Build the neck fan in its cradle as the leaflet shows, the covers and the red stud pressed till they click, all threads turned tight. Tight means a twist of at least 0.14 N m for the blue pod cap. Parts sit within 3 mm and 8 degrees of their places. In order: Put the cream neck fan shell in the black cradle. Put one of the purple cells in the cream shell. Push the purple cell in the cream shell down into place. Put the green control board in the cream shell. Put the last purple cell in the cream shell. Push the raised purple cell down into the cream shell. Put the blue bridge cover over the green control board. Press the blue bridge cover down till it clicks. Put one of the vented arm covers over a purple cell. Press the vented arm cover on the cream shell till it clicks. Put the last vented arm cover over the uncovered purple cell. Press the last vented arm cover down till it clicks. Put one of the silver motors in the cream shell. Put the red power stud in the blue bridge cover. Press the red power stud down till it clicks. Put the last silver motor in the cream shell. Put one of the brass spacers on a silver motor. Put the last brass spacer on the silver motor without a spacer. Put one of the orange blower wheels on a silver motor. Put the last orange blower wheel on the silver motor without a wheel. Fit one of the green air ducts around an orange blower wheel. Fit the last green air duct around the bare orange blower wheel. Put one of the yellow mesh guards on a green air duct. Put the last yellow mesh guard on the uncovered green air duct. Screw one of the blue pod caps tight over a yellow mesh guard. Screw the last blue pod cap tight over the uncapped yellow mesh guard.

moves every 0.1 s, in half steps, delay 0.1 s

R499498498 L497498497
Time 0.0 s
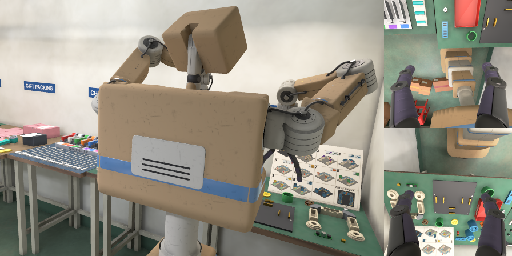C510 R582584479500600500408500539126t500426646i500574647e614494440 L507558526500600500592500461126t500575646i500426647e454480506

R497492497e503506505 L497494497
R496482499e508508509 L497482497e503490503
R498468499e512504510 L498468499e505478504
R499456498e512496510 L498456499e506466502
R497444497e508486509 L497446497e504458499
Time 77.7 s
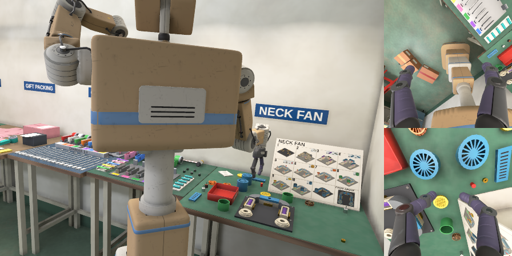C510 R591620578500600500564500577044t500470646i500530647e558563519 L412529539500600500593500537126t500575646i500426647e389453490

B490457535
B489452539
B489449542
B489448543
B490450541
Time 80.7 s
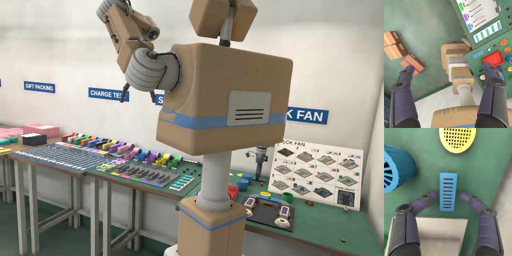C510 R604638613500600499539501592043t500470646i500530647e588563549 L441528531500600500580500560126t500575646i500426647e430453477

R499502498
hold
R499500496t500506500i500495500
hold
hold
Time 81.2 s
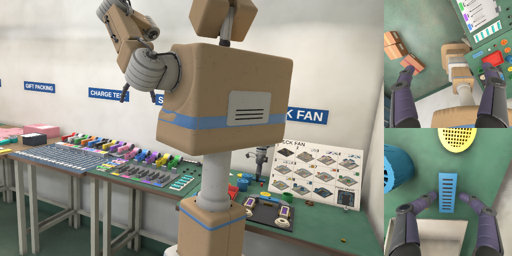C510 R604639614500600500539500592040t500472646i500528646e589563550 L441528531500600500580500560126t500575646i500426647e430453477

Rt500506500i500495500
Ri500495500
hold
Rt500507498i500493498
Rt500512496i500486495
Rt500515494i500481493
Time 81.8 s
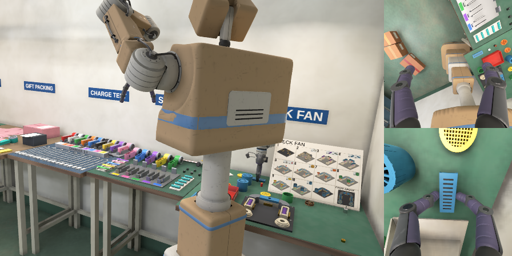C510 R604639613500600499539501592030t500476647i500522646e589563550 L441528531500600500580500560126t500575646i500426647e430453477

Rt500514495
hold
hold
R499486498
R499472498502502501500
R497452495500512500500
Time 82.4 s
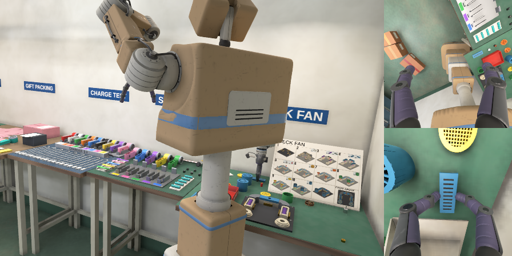C510 R604638613500600500539501592026t500478646i500521646e589563550 L441528531500600500580500560126t500575646i500426647e430453477

R492436491500522500500
R475422485500532500500
R455418475500540500500
R431440464500544500500
R415470455498542499500
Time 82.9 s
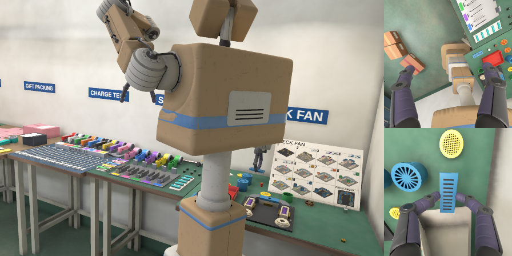C510 R599622611500600501559500581026t500478645i500521646e582566545 L441528531500600500580500560126t500575646i500426647e430453477

R419494456498538499500
R437508466499530502500
R464508479499518502500
R488502492
hold
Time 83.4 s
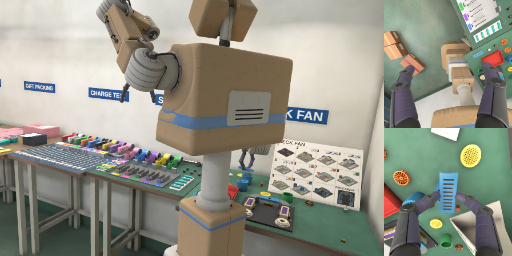C510 R582620602500600500580500560026t500478645i500521646e577570535 L441528531500600500580500560126t500575646i500426647e430453477

hold
hold
B501504494
B503510484
B505518473
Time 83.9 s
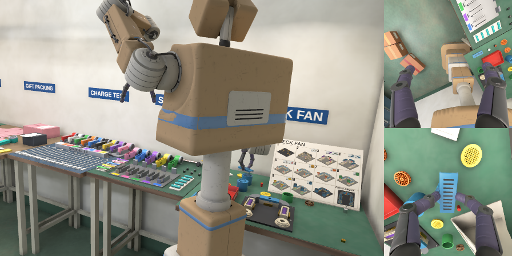C510 R582620602499600500580500559026t500478645i500521646e577570534 L441528531500600500580500560126t500575646i500426647e430453477

B507526462
B509532452
B511538443
B513543434
B514546429
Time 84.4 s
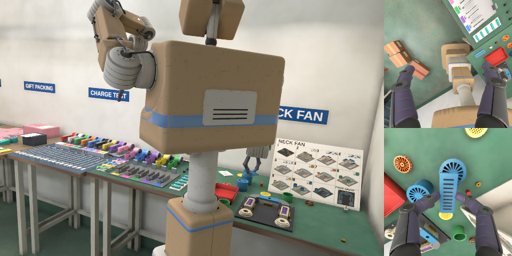C510 R587620586500600500589500547026t500478645i500521646e571570520 L437528538500600500588500547126t500575646i500426647e417453486

B515550423
B516553420
B517553420
B517553419
B516550423
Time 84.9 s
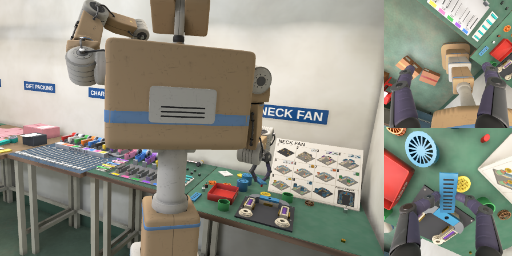C510 R590620556499600500598500520026t500478645i500521646e557570497 L432528552500600500598500520126t500575646i500426647e400453508

B515548427
B514546431
B512540439
B510534448
B508528457
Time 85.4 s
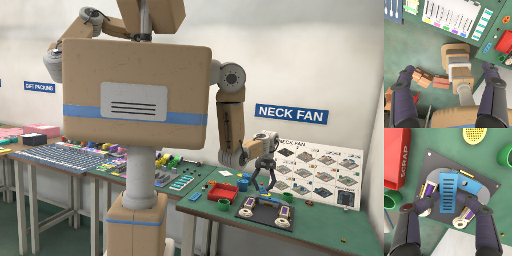C510 R585620529500600500600500494026t500478645i500521646e538570481 L432528566500600500600500494126t500575646i500426647e389453531

B505522468
B503514480
B502506491
hold
hold
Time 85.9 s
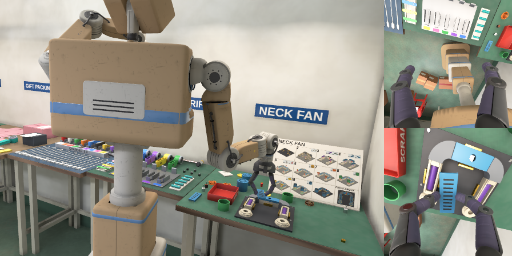C510 R581620519500600500599500484026t500478645i500521646e529570475 L432528571500600500599500484126t500575646i500426647e386453542

hold
hold
hold
R475492507500510500500
R455494518500520500500
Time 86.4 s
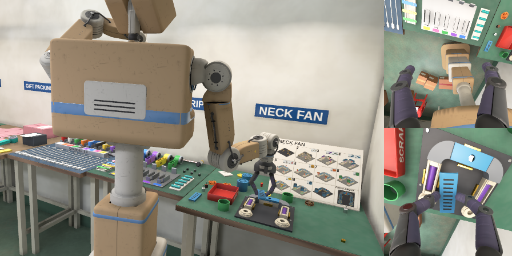C510 R582620519500600500599500484026t500478645i500521646e530570475 L433528571500600500599500484126t500575646i500426647e386453542

R450514521501528498500
R455538518500530500500
R472542511500524500500
R488534505500514500500
R496518501
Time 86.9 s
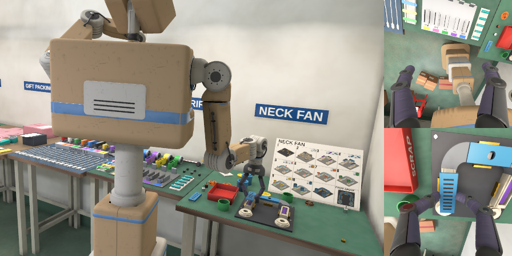C510 R571626524500600500593500462026t500478645i500521646e526571473 L433528571500600500599500484126t500575646i500426647e386453542

hold
hold
hold
hold
R499500498500504500500
R500504500
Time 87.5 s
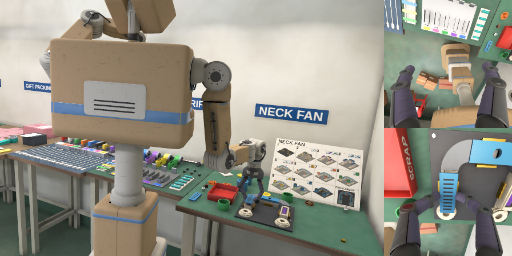C510 R571629524500600500592500460026t500478645i500521646e526571473 L433528571500600500599500484126t500575646i500426647e386453542

R500508500
R498512499
hold
hold
hold
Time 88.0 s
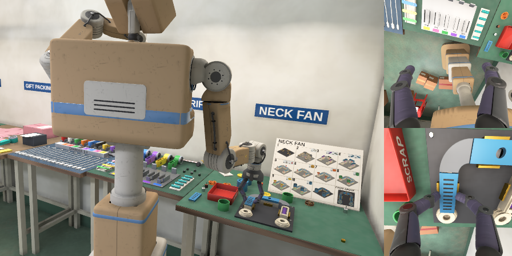C510 R571632524500600500591500458026t500478645i500521646e526571474 L433528571500600500599500484126t500575646i500426647e386453542

R499498498t500509497i500486495
Rt500503499i500495499
Rt500499500i500501500
Rt500497500i500503500
Rt500497500i500503500
hold
R498494499501498498500i500502500
R498482499501480498500t500499500
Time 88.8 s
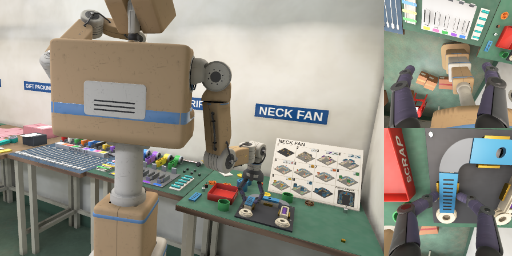C510 R571632524500600500591500459034t500474646i500524646e526571474 L433528571500600500599500484126t500575646i500426647e387453542

R498472499500458500500i500502500
R498478499500434500500t500499500
R498490499500418500500i500501501
R498496499500404500500
R498496499500400500500
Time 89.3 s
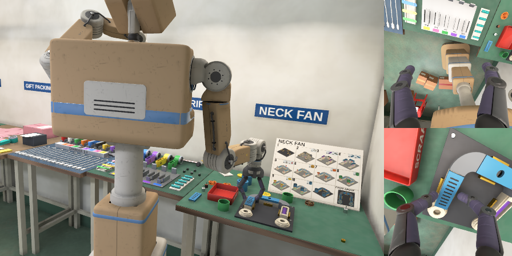C510 R571628525501600500600499502037t500473646i500526646e525571474 L433528571500600500599500484126t500575646i500426647e386453542

R498496499500396500500
R499496498500398500500
R499496498500408500500
R496496499499424502500
R496502499499454502500
